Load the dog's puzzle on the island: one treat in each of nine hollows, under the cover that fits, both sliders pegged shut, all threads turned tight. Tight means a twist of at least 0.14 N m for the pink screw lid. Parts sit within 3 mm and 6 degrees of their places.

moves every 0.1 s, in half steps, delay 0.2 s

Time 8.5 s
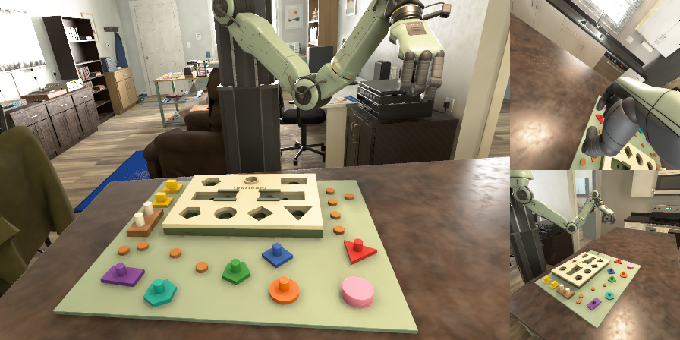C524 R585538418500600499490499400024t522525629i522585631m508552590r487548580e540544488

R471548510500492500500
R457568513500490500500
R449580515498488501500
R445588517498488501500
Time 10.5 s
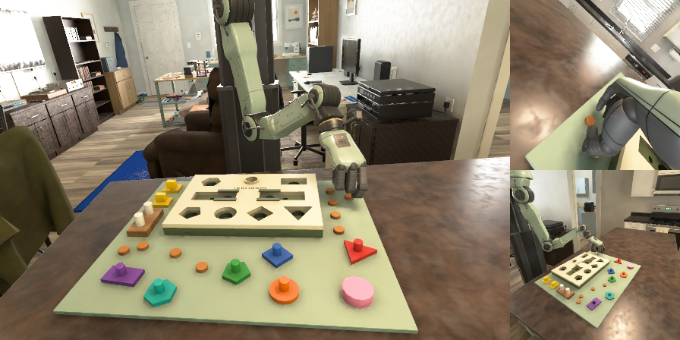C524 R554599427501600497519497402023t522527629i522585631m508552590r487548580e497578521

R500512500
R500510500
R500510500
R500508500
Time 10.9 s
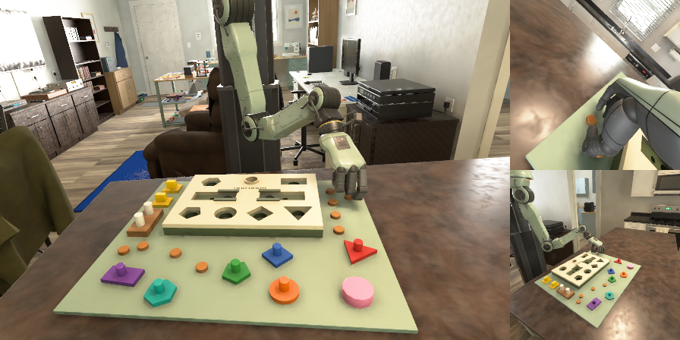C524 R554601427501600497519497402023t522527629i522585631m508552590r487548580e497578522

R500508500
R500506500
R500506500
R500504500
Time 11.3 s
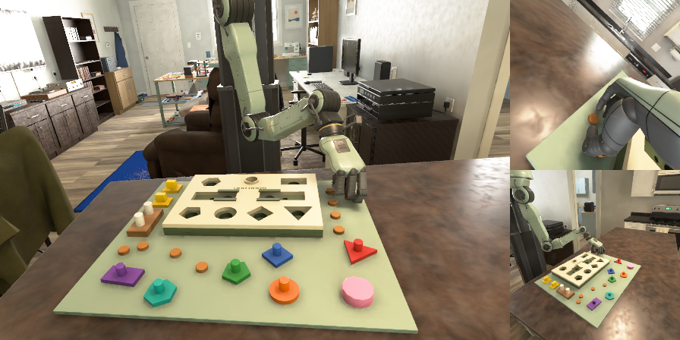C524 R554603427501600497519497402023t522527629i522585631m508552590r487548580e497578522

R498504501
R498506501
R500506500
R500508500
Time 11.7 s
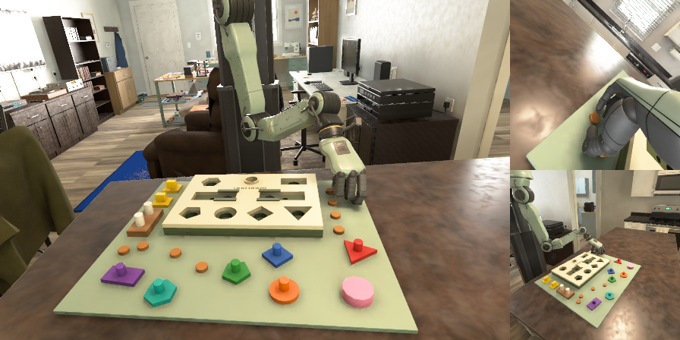C524 R554604427501600497519497402023t522527629i522585631m508552590r487548580e496578523

R500510500
R500500500t501500500
hold
hold
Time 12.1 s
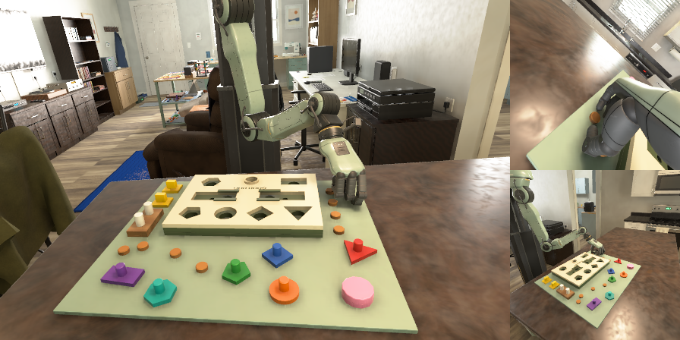C524 R554604427501600497519497402023t522527629i522585630m508552590r487548580e496578523

hold
hold
Ri500501500
Rt499502500i500498500
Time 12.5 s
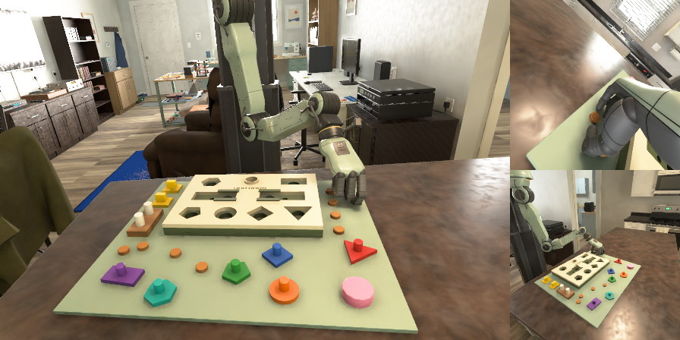C524 R554604427501600497519497402023t523527629i522585630m508552590r487548580e496578523

R500502500t500505500i501495500
R500504500
Rt500504500i501495500
Ri500495500
Ri500495500
R499504498t500503500i500495500
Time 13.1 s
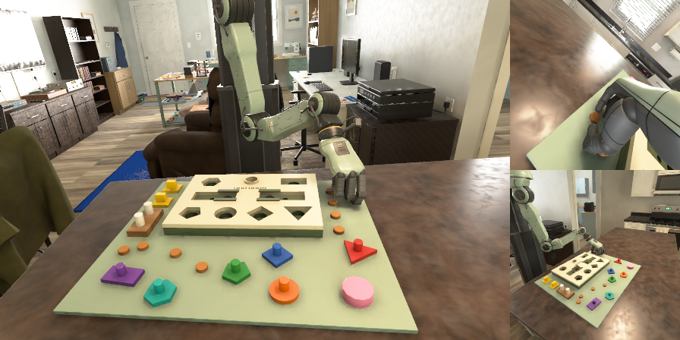C524 R554604427501600497519497402017t522530629i523580630m508552590r487548580e496578523

Rt500504500i501495500
Rt500504500i501495500
Rt500504500i501495500
Rt500501500i500499500
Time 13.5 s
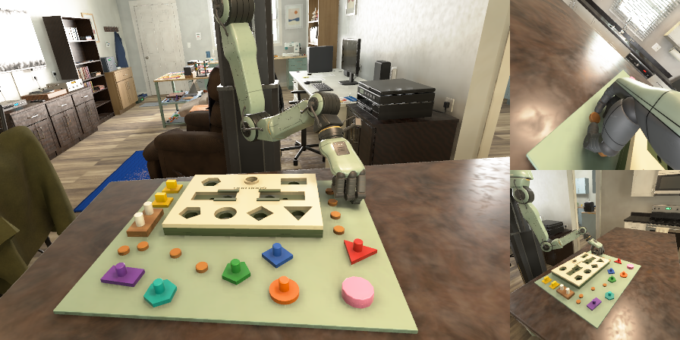C524 R554604427501600497519497402011t522533629i524575630m508552590r487548580e496578523

Rt500501499i500499499m500500497r500500497
Rm500499496r500500496
Rt500503499i500497499
Rm500500496r500500496
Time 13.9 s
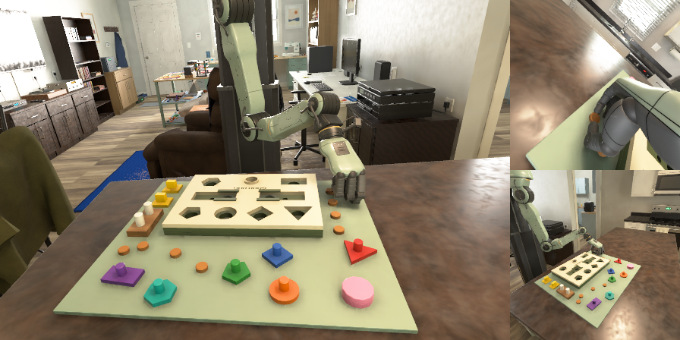C524 R554604427501600497519497402010t522534629i524573630m508552589r487548579e496578523

hold
R500500500
R497482499m500501497r500501498
R492460498
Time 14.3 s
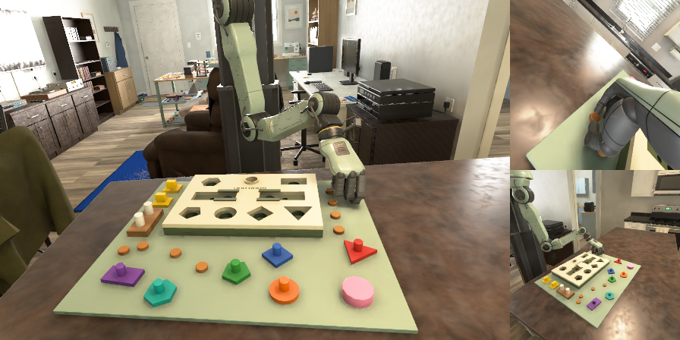C524 R554604427501600497519497402008t522536628i524573630m508552584r487548574e496578523

R469444497
R442442496
R420458492
R405476490
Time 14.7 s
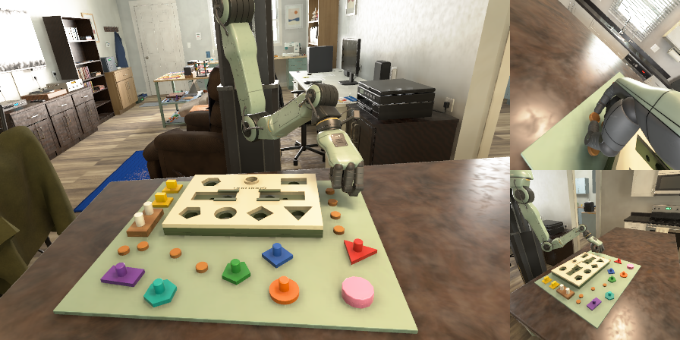C524 R549595427501600497519497402008t522536628i524573630m508553581r487549572e496578521

R400490490
R400498490
R400502490
R403502491
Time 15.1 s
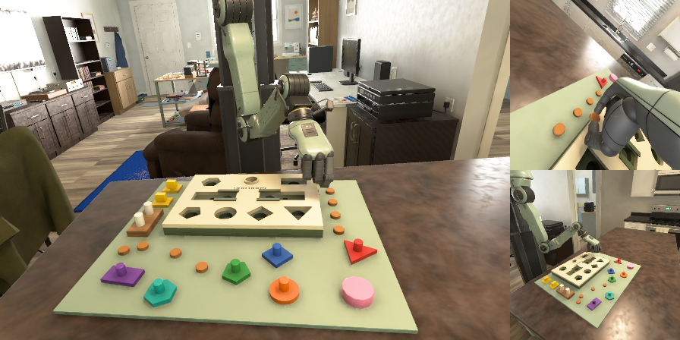C524 R528590425501600497519497402008t522536628i524573630m508553581r487549572e489579523

R407504490
R417506492
R444516495
R473526497
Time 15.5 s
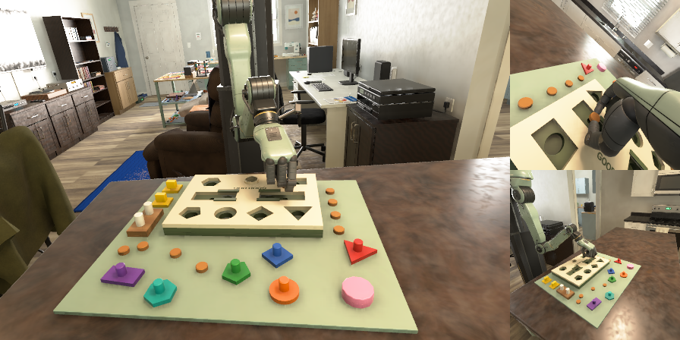C524 R507591422501600497519497402008t522536628i524573630m508553581r487549572e485580525

R491520500
hold
hold
hold
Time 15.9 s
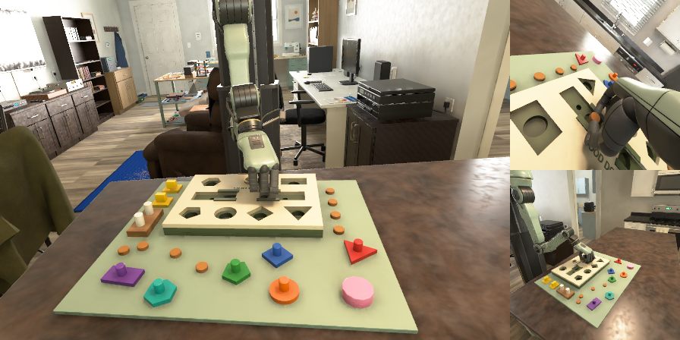C524 R501595422501600497519497402008t522536628i524573630m508553581r487549572e484580527

R501500497
R502500495
hold
hold
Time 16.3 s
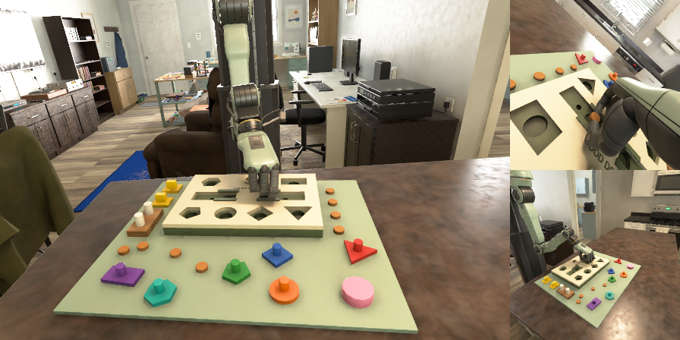C524 R501595422501600497519497402008t522536628i524573630m508553581r487549572e484580527

hold
Ri500499500
Rt500500499i500499500
Rt500499500i500501500
hold
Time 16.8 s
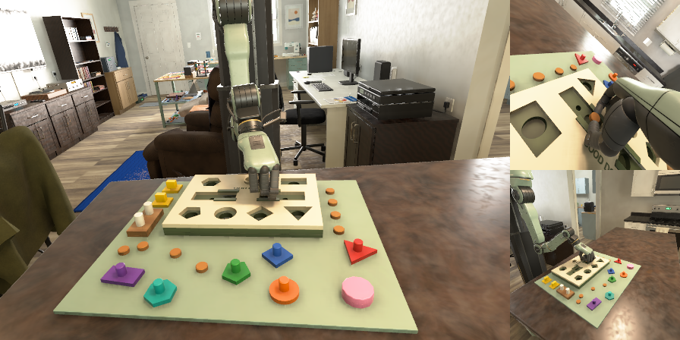C524 R501595421501600497519497402008t522536628i524573630m508553581r487549572e484580527

R499500498500502500500t500498501i500502500
R498498497t500498500
R490484487t500494501i499506500
R482474471t500492501i499510500m500500504r500499504
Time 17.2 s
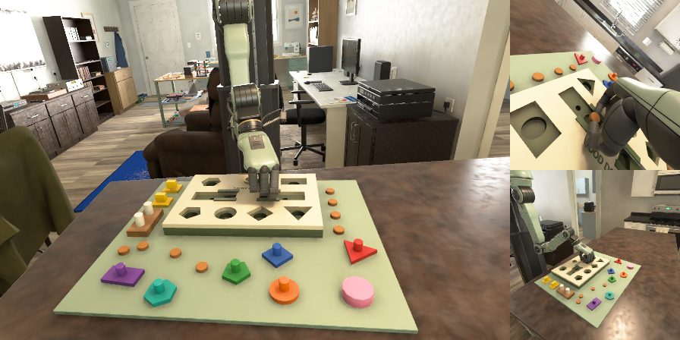C524 R501595421501600497518497402011t522534629i524575631m508553581r487549572e484580526

R465480446t500492500i499511500m500499506r500499505
R448492421500502500500t500496500i499507500m500500506r500499506
R440498410500504500500m500500504
R439500408500506500500t500501500m500500503
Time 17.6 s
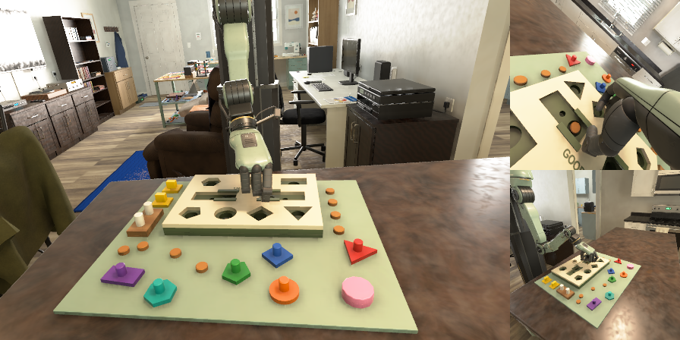C524 R494591410501600497518497402025t522525629i523586631m508552587r487548577e483577514

R440500410498506501500r500500501
R440498410
R440498410498504501500
R440502410498506501500
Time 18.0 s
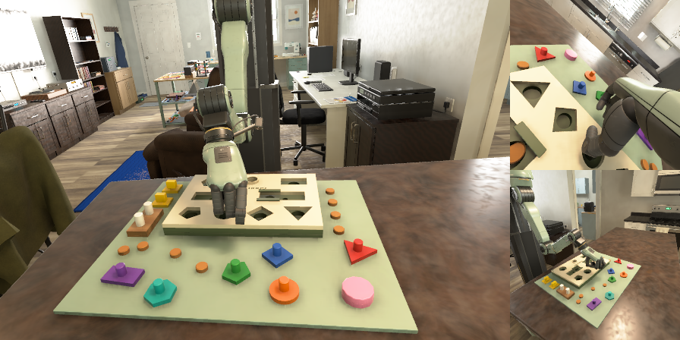C524 R482591392501600498515498401024t522526629i522587631m508552589r487548579e480573502

R442514413498506501500
R448526421
R465540446497504502500
R483546475
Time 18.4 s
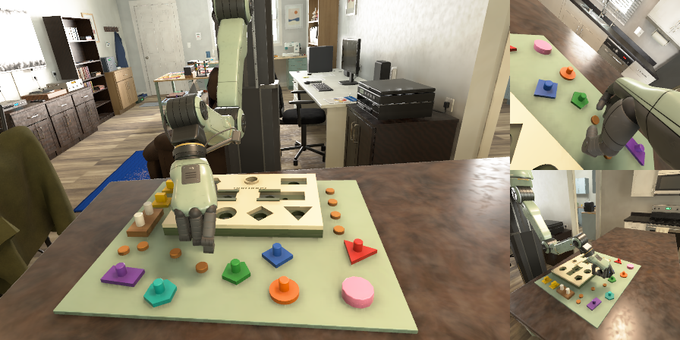C524 R469593373501600498511498401024t522526629i522587631m508552589r487548579e474564485

R496530493
R500510500497502499500
hold
hold
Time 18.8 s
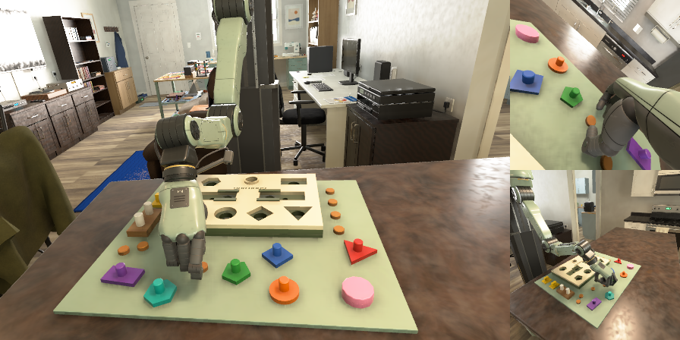C524 R466600367501600497510497401024t522526629i522587631m508552589r487548579e472561481

R499508498t500502500i500498500
R499516498t500505500i501495500
R499518498
R500516500i501495500
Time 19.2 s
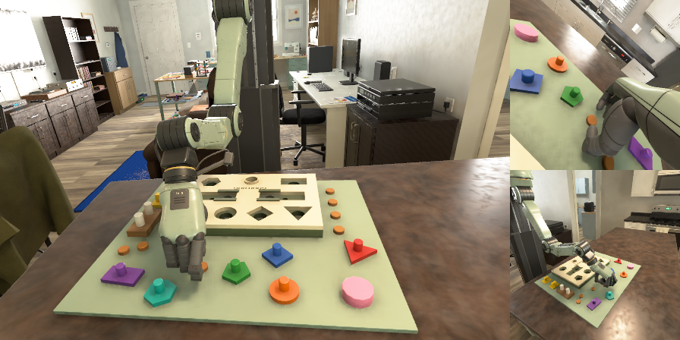C524 R465601367501600497509497400023t522527629i522586631m508552589r487548579e472561482

R500512500t500502500i500495500
R500508500i500495500
Rt500502500i500495500
Rt500504500i501495500
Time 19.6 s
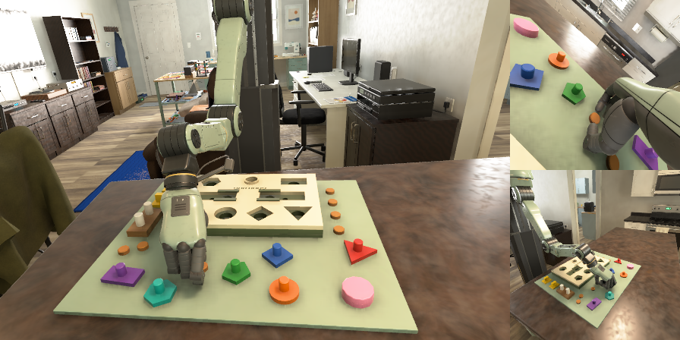C524 R465604367501600497509497400015t522531629i523578631m508552589r487548579e472561482

Rt500504500i501495500
Rt500504500i501495500
Rt500501500i500499500
Rt500501499i500498499m500500499r500500499
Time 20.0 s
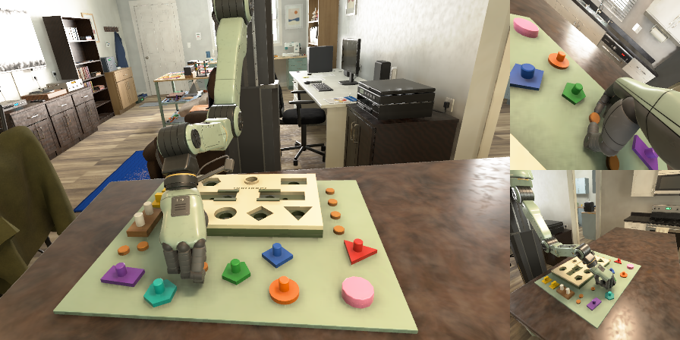C524 R465604367501600497509497400010t522534629i524574631m508552589r487548579e472561482

Rt500502499m500500496r500500497
Rt500503499i500497499r500500496
R501500502m500500496
R500484504m500500496r500501497
R502464508
R506446527
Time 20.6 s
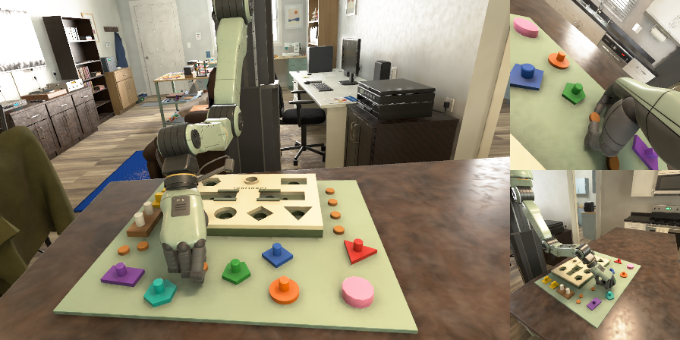C524 R465604367501600497509497400009t522535629i524573631m508552585r487548576e472561482

R513444552r500501499
R518460573
R523478586
R524492592
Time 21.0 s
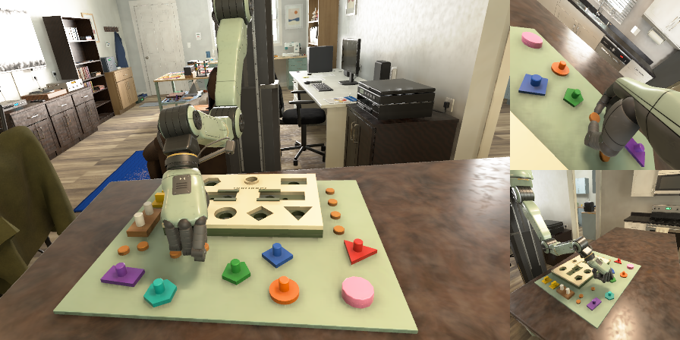C524 R467594373501600496509496401008t522536628i524573631m508552582r487549574e473564486

R523498593
R521504587
R520510576m500500499
R515520551
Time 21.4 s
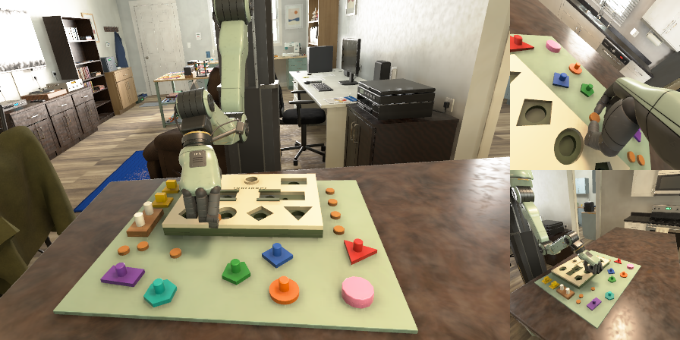C524 R472591395500600496509496401008t522536628i524573631m508552582r487550573e477574505

R508526526r500500499
R502520508
hold
hold
